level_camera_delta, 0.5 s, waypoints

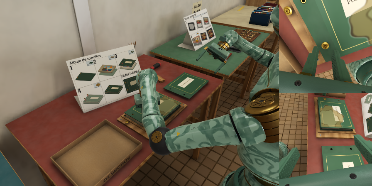R 358 525 1011, -69 55 -48, -71 -37 59, 110. L 17 646 736, 0 100 0, 98 0 20, 26. Base. Camera 1554, -2 57 82, 100 3 0

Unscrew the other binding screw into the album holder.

R500500500 L500501501500568500500 B500500500
